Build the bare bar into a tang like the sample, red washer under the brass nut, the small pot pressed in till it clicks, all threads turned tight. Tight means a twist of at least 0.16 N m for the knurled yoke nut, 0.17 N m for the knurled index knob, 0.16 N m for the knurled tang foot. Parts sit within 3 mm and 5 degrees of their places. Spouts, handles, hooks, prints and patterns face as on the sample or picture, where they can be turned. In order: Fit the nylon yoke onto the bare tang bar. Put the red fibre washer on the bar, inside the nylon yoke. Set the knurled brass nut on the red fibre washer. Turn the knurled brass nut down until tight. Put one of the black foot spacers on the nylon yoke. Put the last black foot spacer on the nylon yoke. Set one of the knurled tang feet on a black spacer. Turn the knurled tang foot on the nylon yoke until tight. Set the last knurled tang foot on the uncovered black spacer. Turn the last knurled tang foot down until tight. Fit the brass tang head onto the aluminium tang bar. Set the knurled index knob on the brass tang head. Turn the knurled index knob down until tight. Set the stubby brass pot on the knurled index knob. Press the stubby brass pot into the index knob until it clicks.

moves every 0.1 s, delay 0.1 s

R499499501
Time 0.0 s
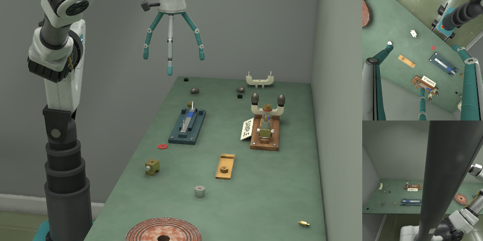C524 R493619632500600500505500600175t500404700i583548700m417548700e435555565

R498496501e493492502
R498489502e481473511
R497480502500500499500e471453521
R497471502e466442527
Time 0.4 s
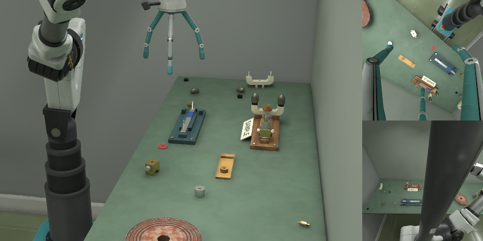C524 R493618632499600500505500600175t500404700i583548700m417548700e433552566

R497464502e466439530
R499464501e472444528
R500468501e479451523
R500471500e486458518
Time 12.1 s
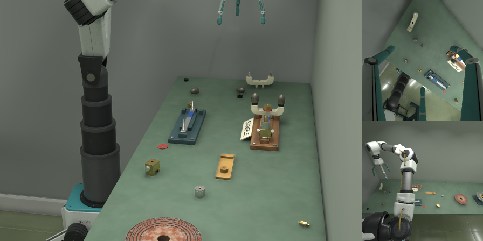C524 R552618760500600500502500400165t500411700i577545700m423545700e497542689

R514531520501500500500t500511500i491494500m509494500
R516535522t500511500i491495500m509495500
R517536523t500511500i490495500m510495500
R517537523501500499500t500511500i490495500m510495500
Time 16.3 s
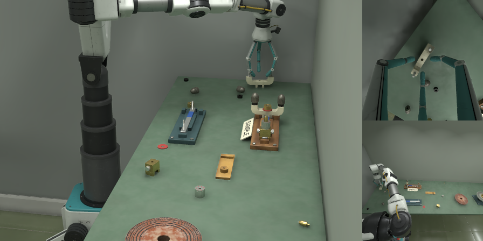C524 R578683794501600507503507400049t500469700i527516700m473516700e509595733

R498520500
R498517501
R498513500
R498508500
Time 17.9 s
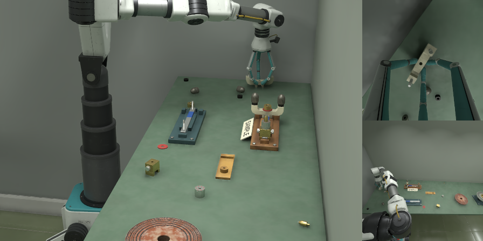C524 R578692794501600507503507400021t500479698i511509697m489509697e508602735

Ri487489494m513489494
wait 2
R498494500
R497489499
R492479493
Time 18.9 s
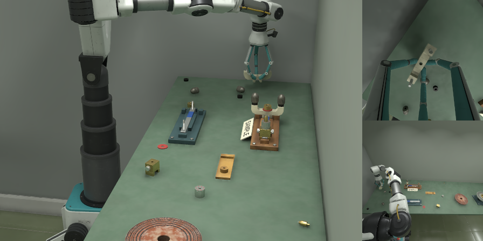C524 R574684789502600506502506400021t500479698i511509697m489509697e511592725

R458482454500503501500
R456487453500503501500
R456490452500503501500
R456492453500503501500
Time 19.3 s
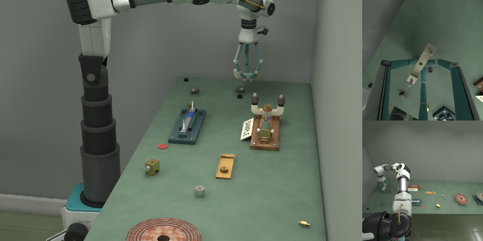C524 R562679775502600507499507400021t500479698i511509697m489509697e511577703

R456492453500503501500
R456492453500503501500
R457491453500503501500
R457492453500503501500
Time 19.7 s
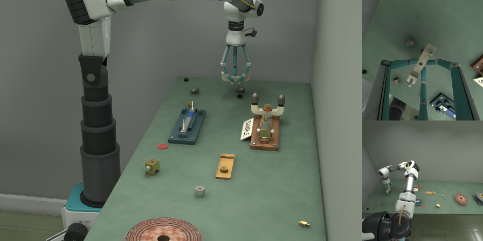C524 R548677759503600507495507400021t500479698i511509697m489509697e507569684

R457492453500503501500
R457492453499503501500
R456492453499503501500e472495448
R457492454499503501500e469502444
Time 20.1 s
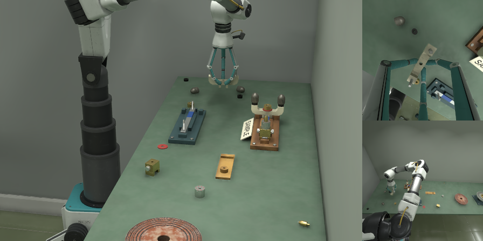C524 R533674741503600507491507401021t500479698i511509697m489509697e498563663

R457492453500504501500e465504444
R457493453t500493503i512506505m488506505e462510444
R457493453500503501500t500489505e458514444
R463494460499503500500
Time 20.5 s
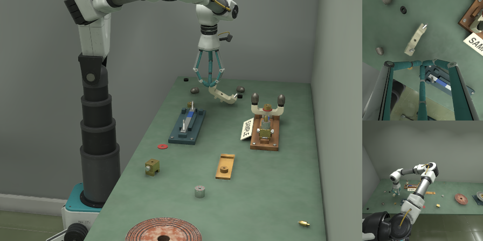C524 R522672728502600507488508401011t500486697i510505697m490505697e489563650

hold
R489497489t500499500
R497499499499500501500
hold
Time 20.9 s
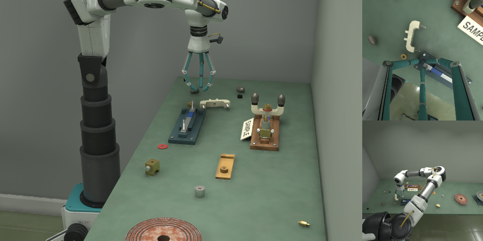C524 R515671719503600507486507401025t500481699i516510699m484510699e480566638

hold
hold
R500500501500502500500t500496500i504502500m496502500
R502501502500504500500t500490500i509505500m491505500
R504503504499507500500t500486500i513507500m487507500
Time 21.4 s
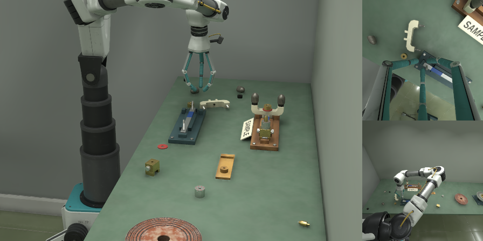C524 R514671719502600507486507401027t500479699i517510699m483510699e480566639

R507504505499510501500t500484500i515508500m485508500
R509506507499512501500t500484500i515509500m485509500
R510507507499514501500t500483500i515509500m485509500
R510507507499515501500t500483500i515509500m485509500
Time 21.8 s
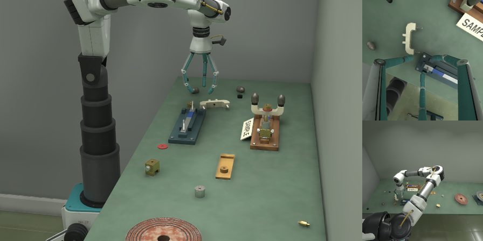C524 R517673720502600506476506403067t500460699i535520699m466520699e483566641

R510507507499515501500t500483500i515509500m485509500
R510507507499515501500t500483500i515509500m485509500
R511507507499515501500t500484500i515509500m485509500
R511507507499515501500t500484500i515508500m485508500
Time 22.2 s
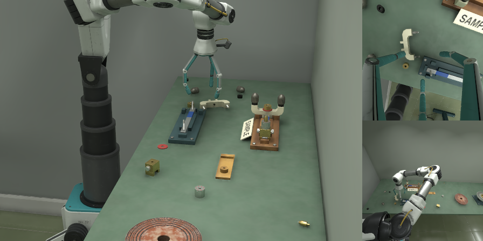C524 R520675722501600504461504408113t500437700i554531700m446531700e486567644

R511507507499516501500t500488500i511506500m488506500
R510507507499515500500t500493500e510501513
R510507507498515500500
R510507507498515500500i501501500
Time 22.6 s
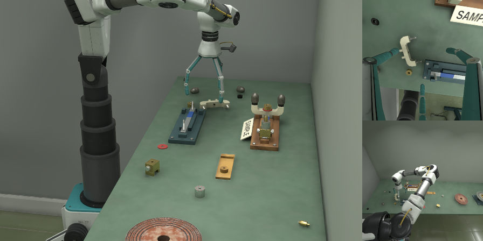C524 R524678724500600503446503416148t500420700i569540700m430540700e490568648

R510507507499515501500
R510507507499515501500
R510508506499514500500
R508510506499512500500
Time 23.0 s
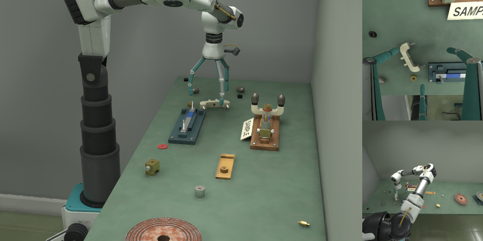C524 R527681726500600501433501426149t500419700i570541700m429540700e493568653

R506512505499509500500
R503512503499506500500
R501510502e503511500
R500506501
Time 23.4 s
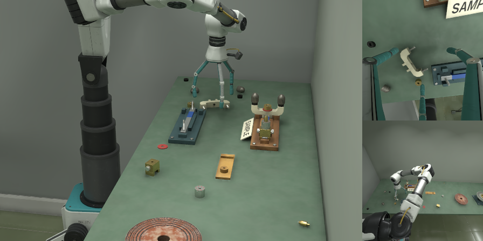C524 R530684727500600500425500434149t500419700i570541700m429540700e496570656

hold
hold
hold
hold
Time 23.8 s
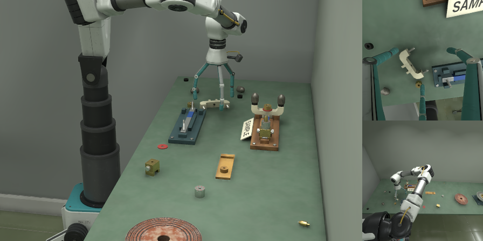C524 R530686727500600500424500435149t500419700i570541700m429540700e496572656

hold
hold
R500499501
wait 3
R500503502
R500508502
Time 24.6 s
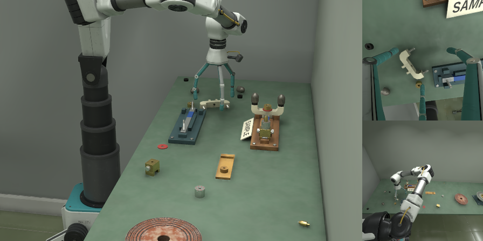C524 R530686727500600500424500435149t500419700i570541700m429540700e496572656

R501515501
R500519501
R500519501
R499515501
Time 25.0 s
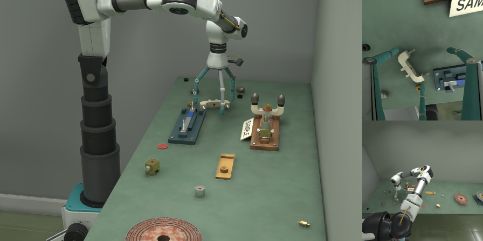C524 R531692727500600500424500435149t500419700i570541700m429540700e498575657

R499509501
hold
hold
Rt500502500i498499500m502499500
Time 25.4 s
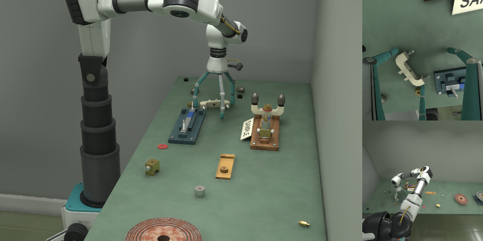C524 R531694727500600500424500435149t500419700i570541700m429540700e498577657

Rt500508500i493496500m507497500
Rt500511500i490494500m510495500
R499499501t500501500i499499500m501500500
Rt500505501i493496501m507496501
Rt500512501i486492501m515491501
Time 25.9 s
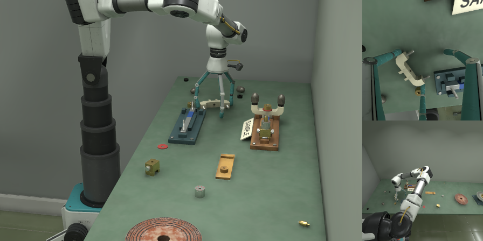C524 R531694727500600500424500435135t500426700i564537700m436537700e498577657

Rt500517501i479488501m521488501
Rt500515500m517487500
Rt500516500i491495499m516483500
Rt500511500i501501499m509483500
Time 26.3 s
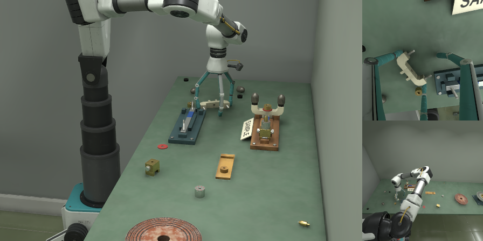C524 R531694727500600500424500435112t500432700i543525701m444539700e498577657

Rt500508500i507504499m505485500
Rt500506500i510506500m503487500
Rt500505500i509505500m503490500
Rt500504500i506504500m504493500
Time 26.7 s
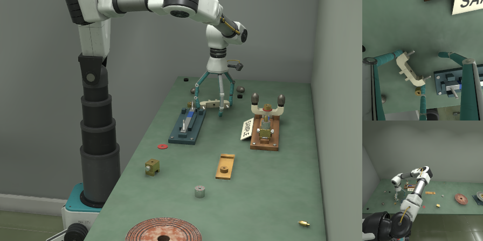C524 R531694727500600500424500435119t500431699i550529700m439537699e498577657

Ri504502500m505494501
R499496501t500503501i504502500m504495501
R499491501m504496501
R499482501501499499500
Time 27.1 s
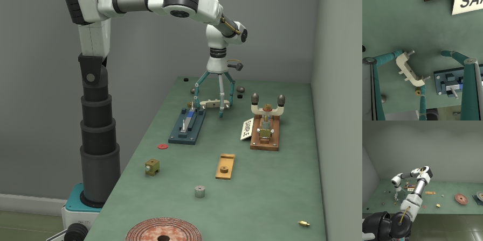C524 R530694727500600500424500435125t500430699i556532700m438537699e498577657

R499473502501497498500t500506500i497498500m508493501
R498468505504491495500t500511500i490494500m515488501
R496468509507482490500t500516500i484491500m521484500
R494473513509473483500t500513501i491495500m515486501e477488472
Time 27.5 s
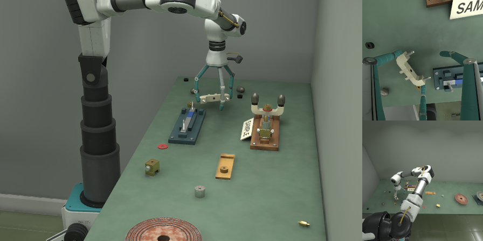C524 R531685728504600503430506429115t500432699i547527700m442538699e495573653

R493479515511465477500t500509501i501501500m509486501e473492468
R492483518510460472500t500507501i508504500m505487501e472496467
R492486520509458468500t500505501i509505500m503489501
R492487521506458465500t500504501i507504500m503491501
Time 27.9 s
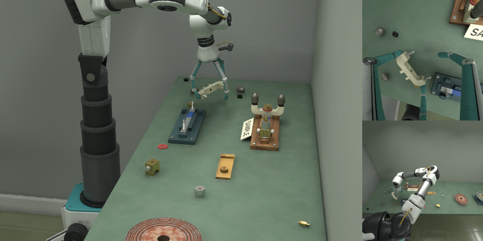C524 R530680733524595518462527412118t500431699i549528700m440537699e489570646

R492488521504460463500t500504500i505503499m503493500
R491491521501462461500t500504500i504502500m504495500
R492493522498464459500t500506500i499500500m508492500
R493495520497469462500i499500500m507493501
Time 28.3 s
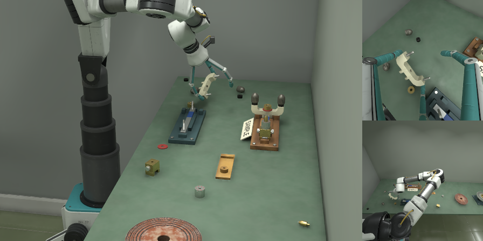C524 R529676742550577541523534409124t500431699i556532700m438537699e481576636

R495496517496477468500t500504500i499500500m506494501e481551477
R497497513497484475500i502501500m505494501e480550479
R498498510497489479500t500503501m504495501e481547482
R498498508497490481500i502501500e478545484
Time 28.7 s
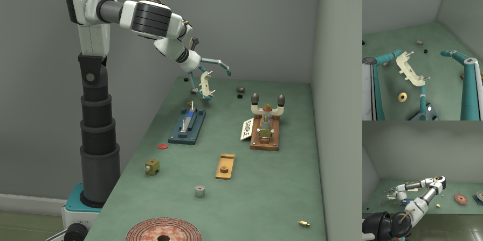C524 R529674747560562550549521416124t500431699i555532700m438537699e478587631

R497498510497490482500t500502501i502501500e470555482
R498499508498492484500t500505500i498499500m508493501e461565482
R498500507498494486500t500510500i492495500m514489501e456570485
R498500504498495487500t500515500i485491500m521485501e452568489
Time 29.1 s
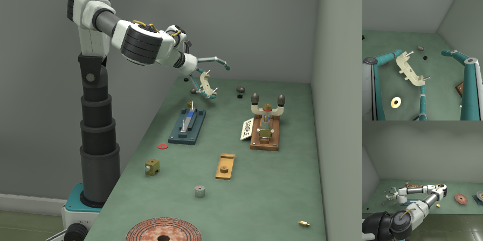C524 R529673750565551555561508421124t500431700i556532700m438537699e471604626

R498500505497495488500t500513500i489494500m518486500e452565494
R498500504497496488500t500508501i499500501m511487501e451561498
R498500505497496488500t500506501i507504501m506487501e452556502
R499500504498496488500t500505501i509505500m503489501e453550505
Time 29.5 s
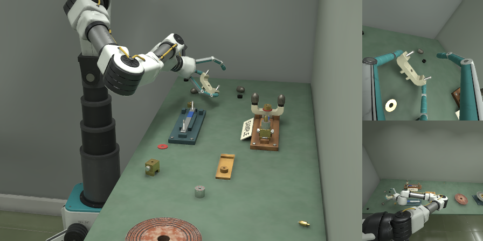C524 R529673751569545558565497424114t500431699i546527701m442538699e457626624

R499501504498496487500t500505500i507504499m503492500e456544506
R499502505497496486500t500504500i505503499m503494500e453546511
R498502507496495483500i504502499m504495500e448550517
R498503509495495481500t500503501i503502500e445550522
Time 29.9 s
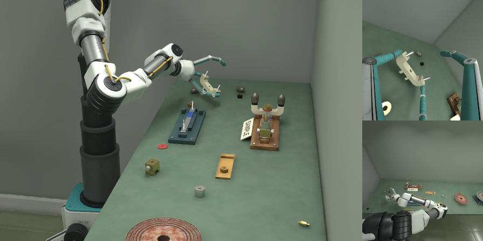C524 R529673753571536560568486428123t500430699i554531700m438536699e444641627

R498504508495495479500m505496501e446545524
R498504508495496479500i502501500m504496501e452537524
R498508509495496478500t500506500i497498500m508494501e456532524
R498511509494496478500t500510500i491495500m515490501e462528524
